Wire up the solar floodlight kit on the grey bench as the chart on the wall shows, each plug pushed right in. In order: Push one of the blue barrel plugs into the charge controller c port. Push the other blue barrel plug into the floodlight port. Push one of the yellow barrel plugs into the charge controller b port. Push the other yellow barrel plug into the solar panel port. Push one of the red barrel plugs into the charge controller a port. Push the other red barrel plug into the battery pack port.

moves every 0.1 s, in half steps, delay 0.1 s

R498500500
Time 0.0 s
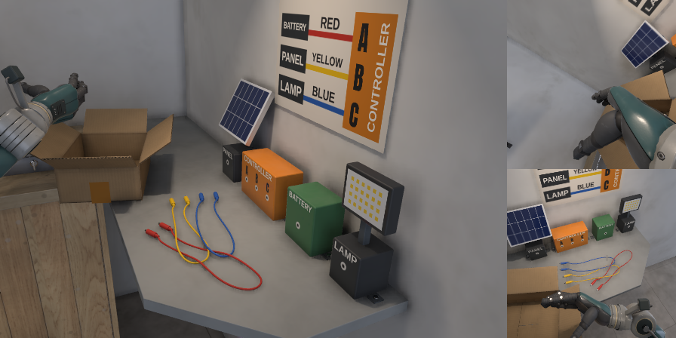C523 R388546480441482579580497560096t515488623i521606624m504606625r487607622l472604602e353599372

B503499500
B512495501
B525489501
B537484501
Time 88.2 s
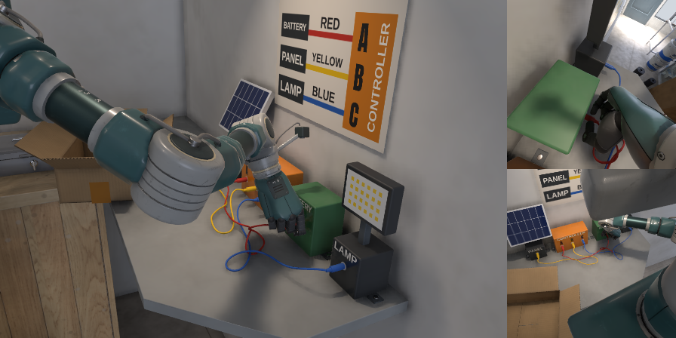C523 R522612441514593534541525413010t517528607i518563608m506544565r490542556l478541551e476551370

R446422499t500500499i499503500m500500506r500500506l500499504
R430420508t499495500i499506500m500500506r500499506l501499506
R423424516t499489502i499512500m500499505r500500504l501499504e510472498
R422430518t498488502i498512501l501499504e518458506
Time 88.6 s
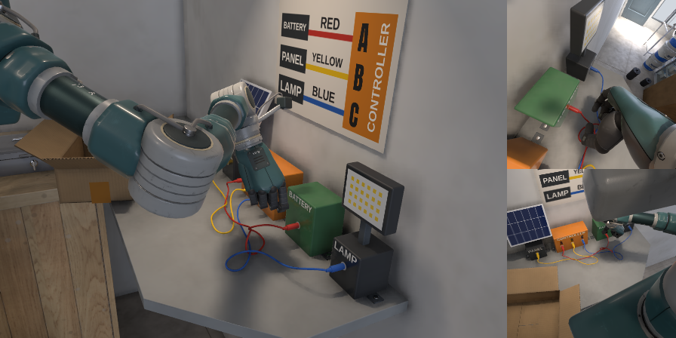C523 R509595442514593534542526413020t517523607i517571608m506544573r490541563l479540557e477546368

R424434518t499491501r500500502l500500502e523444509
R431442514e521446511
R443452511e518450514
R455466510r500499501e515456511
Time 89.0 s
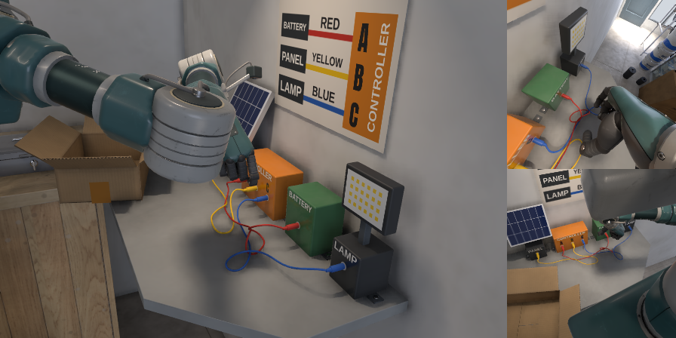C523 R495582444515593534541525413032t516514608i516579609m506543574r490541565l478539559e481535370

R469476508e510466508
R483486504e505482503
hold
hold
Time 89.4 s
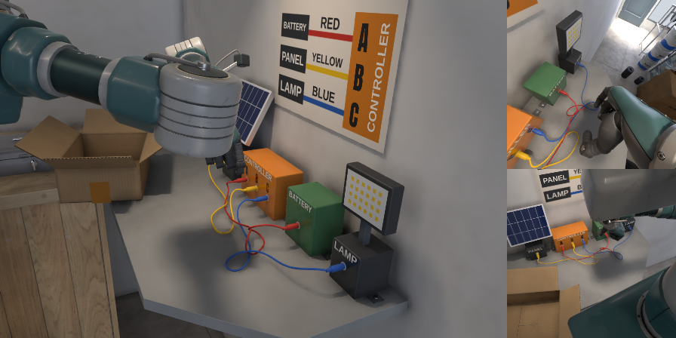C523 R491579445514593534541525413032t516514608i516579609m506543574r490540566l478539559e483531372

hold
hold
hold
hold
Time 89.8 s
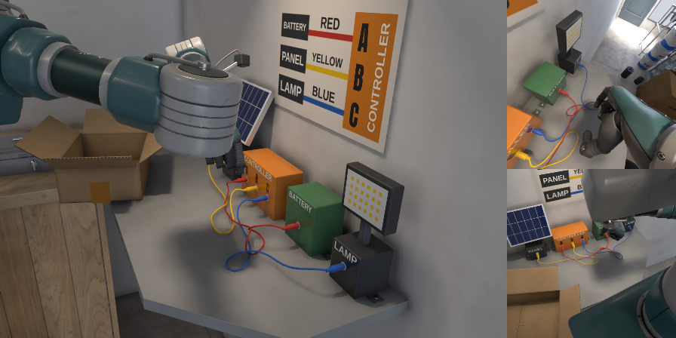C523 R491579445514593534541525413032t516514608i516579609m506543574r490540566l478539559e483531372

hold
hold
hold
hold
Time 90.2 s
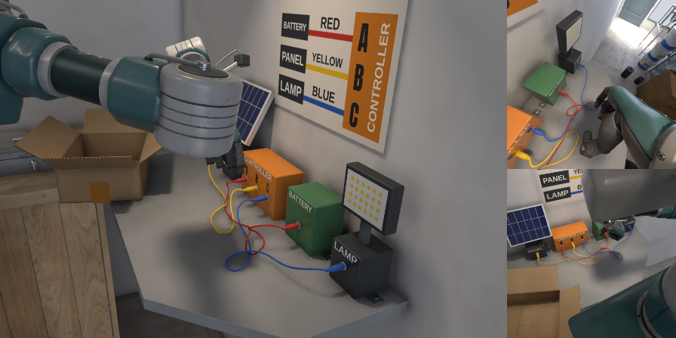C523 R491579445514593534541525413032t516514608i516579609m506543574r490540566l478539559e483531372

done
